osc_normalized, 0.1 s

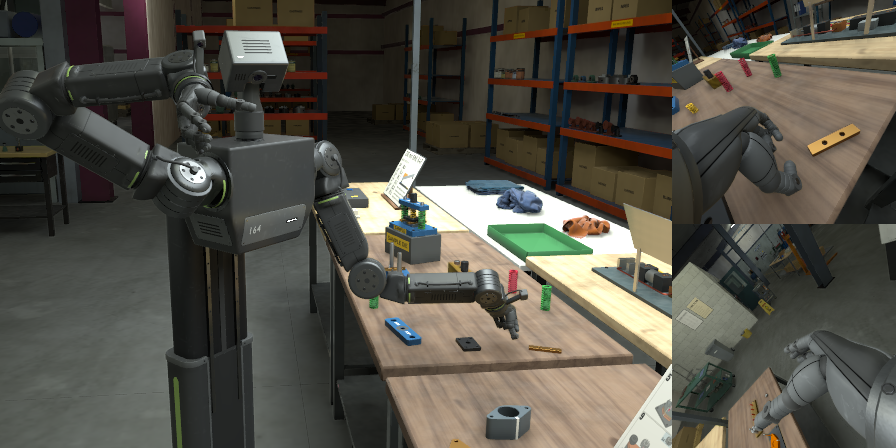R 382 -367 642, 96 14 -23, 6 -95 -30, 81, tips 13 -10 103, 18 89 104, 3 90 105, -11 90 102, -24 88 86. L 484 525 35, 36 15 -92, 37 -93 0, 19, tips 13 -17 91, 14 -62 92, 5 -36 62, -8 -33 55, -18 -33 50. Base. Camera 1108 -1033 714, -60 76 -23, 79 62 0

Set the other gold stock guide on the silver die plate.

[0.000, 0.000, 0.000, 0.000, 0.000, 0.000, -1.00, 0.000, 0.000, 0.000, 0.000, 0.000, 0.000, 0.000, 0.000, 0.000, 0.000, 0.000, 0.000, 0.000, 0.000, 0.000, 0.059, 0.024, -0.011, 0.000, 0.000, 0.000, 0.53, 0.000, 0.000, 0.000, 0.000, 0.000, 0.000, 0.000, 0.000, 0.000, 0.000, 0.000, 0.000, 0.000, 0.000, 0.000, 0.000, 0.000, 0.000]
